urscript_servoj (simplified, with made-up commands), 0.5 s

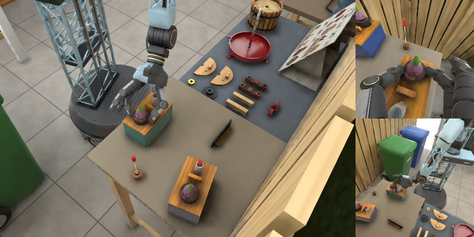R joints 23 48 -14 122 62 -39 83, 492 -522 114, 1 -80 -60, -100 -3 2, 51, tips 0 -39 176, 30 95 176, 0 36 178, -30 95 176. Torso joints 620. Camera 775 -1031 901, -17 55 -82, 95 32 2
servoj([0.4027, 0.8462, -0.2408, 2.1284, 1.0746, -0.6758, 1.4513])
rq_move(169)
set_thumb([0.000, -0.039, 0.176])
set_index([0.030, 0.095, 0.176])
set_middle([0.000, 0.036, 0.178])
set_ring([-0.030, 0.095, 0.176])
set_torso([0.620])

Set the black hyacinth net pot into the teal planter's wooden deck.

servoj([0.4038, 0.8474, -0.2410, 2.1269, 1.0742, -0.6734, 1.4496])
rq_move(146)
set_thumb([0.000, -0.046, 0.176])
set_index([0.030, 0.103, 0.172])
set_middle([0.000, 0.044, 0.178])
set_ring([-0.030, 0.103, 0.172])
